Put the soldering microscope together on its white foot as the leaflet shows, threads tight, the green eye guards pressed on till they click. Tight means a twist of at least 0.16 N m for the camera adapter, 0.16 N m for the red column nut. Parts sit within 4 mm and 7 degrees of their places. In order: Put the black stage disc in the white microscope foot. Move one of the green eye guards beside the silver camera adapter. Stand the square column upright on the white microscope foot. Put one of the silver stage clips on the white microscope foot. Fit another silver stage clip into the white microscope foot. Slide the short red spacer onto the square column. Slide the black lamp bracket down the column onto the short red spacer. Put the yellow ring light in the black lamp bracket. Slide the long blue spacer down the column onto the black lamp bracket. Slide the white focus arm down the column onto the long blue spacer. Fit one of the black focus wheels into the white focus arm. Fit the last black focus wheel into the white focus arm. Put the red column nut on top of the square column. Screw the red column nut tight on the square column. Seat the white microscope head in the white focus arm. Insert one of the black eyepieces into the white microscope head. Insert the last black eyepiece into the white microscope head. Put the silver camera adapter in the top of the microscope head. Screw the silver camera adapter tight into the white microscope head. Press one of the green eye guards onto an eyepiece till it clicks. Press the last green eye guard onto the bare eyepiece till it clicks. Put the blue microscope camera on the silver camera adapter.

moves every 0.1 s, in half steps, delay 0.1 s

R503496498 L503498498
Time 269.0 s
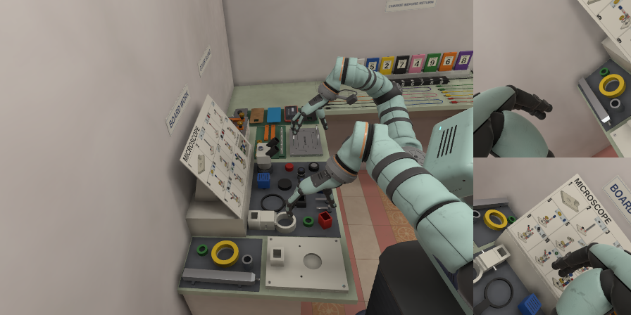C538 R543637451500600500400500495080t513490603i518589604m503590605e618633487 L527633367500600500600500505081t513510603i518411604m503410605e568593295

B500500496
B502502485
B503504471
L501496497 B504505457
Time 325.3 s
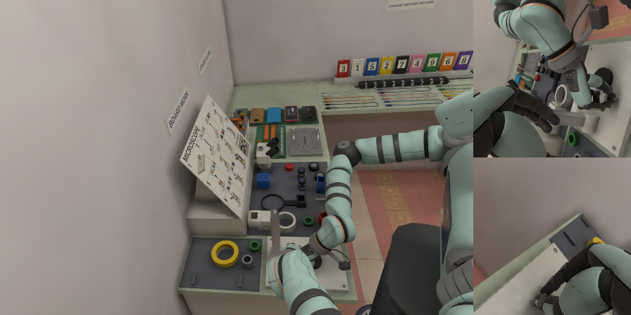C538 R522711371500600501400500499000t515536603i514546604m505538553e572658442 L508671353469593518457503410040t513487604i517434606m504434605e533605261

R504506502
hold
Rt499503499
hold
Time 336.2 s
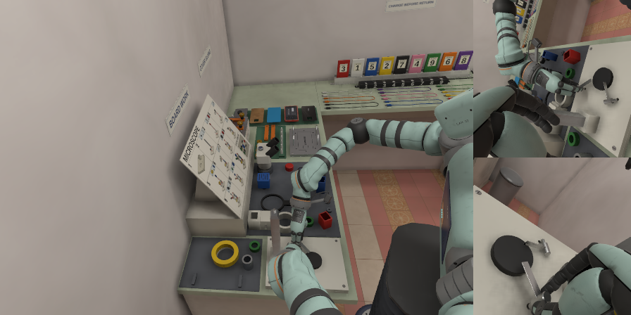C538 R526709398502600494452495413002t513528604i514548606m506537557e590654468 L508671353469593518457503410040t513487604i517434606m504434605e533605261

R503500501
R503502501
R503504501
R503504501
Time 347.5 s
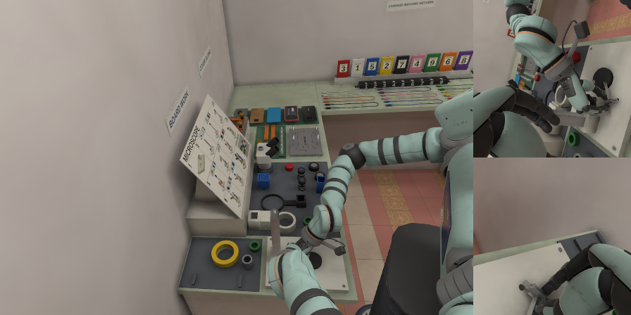C538 R520713377499600500404499472000t513530605i514550606m506537556e580667449 L508671353469593518457503410040t513487604i517434606m504434605e533605261

R504498500
R504494500
R507494496500508500500
R512494493500518500500
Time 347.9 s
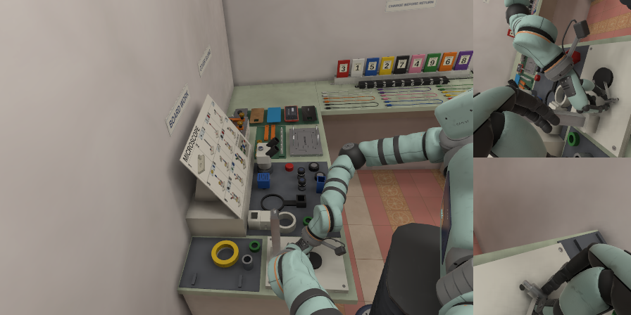C538 R520713377500600500404500472000t513530605i514550606m506536555e580667448 L508671353469593518457503410040t513487604i517434606m504434605e533605261

R514496489500524500500
R516496488500526500500
R516496488500526500500
R515496486500526500500
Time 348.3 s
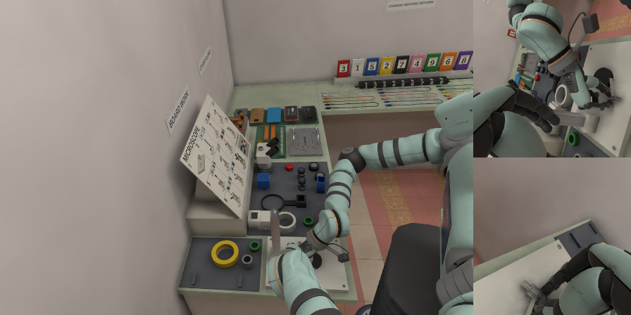C538 R523713374500600500400500490000t513530605i514550606m506536555e579670444 L508671353469593518457503410040t513487604i517434606m504434605e533605261

R513496490500524500500e492506479
R510498494500518500500
R507498496
R504496500501502502500
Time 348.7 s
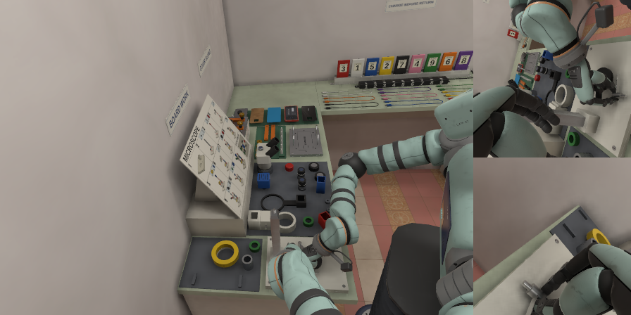C538 R525713373500600500400500505000t513530605i514550606m506536555e578671441 L508671353469593518457503410040t513487604i517434606m504434605e533605261

R503496501
R503498501500500500500
hold
hold
Rt501505499i500494499m500501500
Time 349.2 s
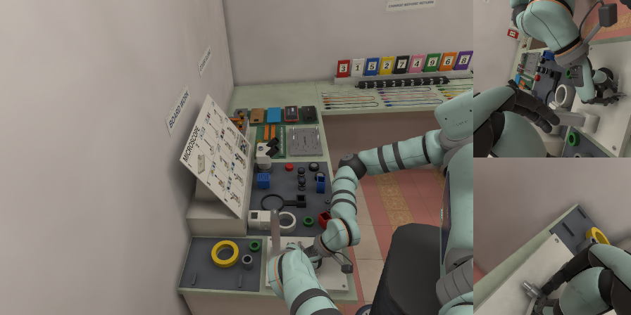C538 R525713372500600500400500506000t513530605i514550606m506536555e578671440 L508671353469593518457503410040t513487604i517434606m504434605e533605261

R503498501498500501500t500501500i500499500m500501500
R504498502491500501500t500499500i500501500m500499500
R503498505481498500500t500499500i500502500m500499500
R503498505472498500500t500498499i500502499
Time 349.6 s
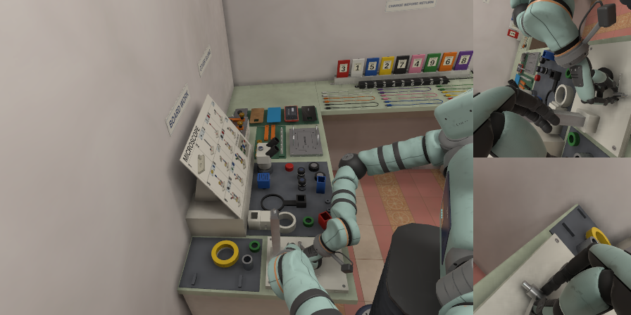C538 R525713372500600496400500506002t513529605i513551606m506537555e580672443 L508671353469593518457503410040t513487604i517434606m504434605e533605261

R503498505468498501500t500497500i500503500
R503500505466498502500t500494500i500506500m500500502
R503500505466496502500t500495500i499505500
R503500505465496500500i499503499m500501504
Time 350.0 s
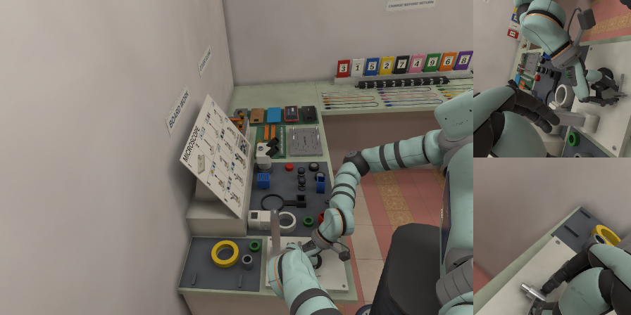C538 R525713372500596472400501504008t513525605i513555606m506536556e587676450 L508671353469593518457503410040t513487604i517434606m504434605e533605261

R501498506465498500500i499501499m500500505
R501500506466498502500m500500502
R503500505466498502500m499500502
R503500505468498501500i500499500m499500502
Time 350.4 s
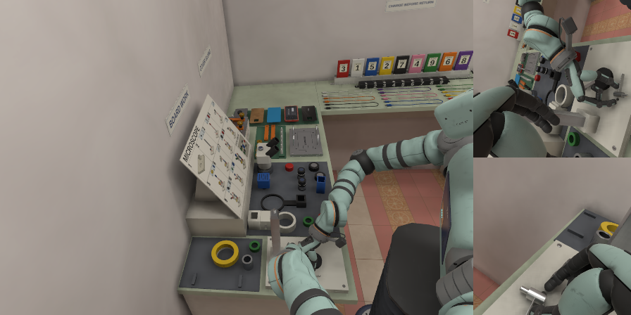C538 R525713373500586448400501501011t513523605i513557605m506536560e595681455 L508671353469593518457503410040t513487604i517434606m504434605e533605261

R502500503470498501500
R504500502476498503500m500500502e516502511
R502500503484498500500
R501498502491498501500
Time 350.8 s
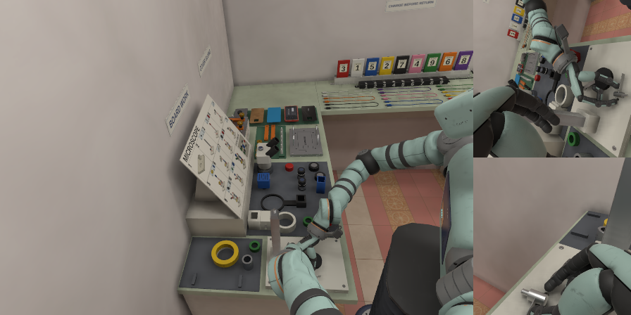C538 R525713373500575433400500500011t513523605i513556605m505536561e599682458 L508671353469593518457503410040t513487604i517434606m504434605e533605261

hold
R503496501500500500500
hold
R503498501t500503500i500498500
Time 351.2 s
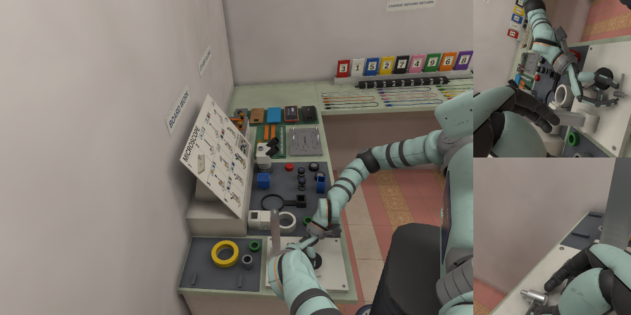C538 R525713373501572431400500499011t513523605i513556605m505536562e599681458 L508671353469593518457503410040t513487604i517434606m504434605e533605261

R502500499500502496500t500505500i500495500
R503500498501506490500
R503500498500504493500t500505500i501495500
Rt500505500i501495500
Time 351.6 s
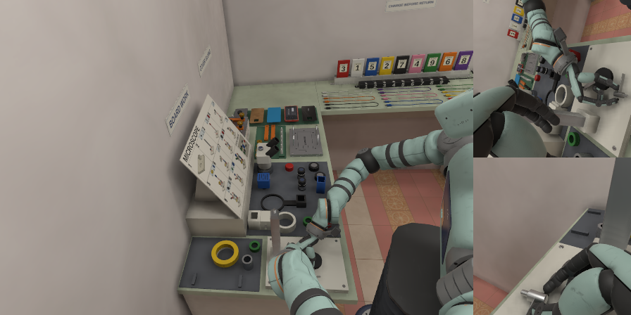C538 R525714373502572431400505502005t513527605i513552605m505536562e598681458 L508671353469593518457503410040t513487604i517434606m504434605e533605261

Ri500495500
Rt499501499i500499499
Rt499505498i500495498m500500499
Rt500508497i502492497m500500497
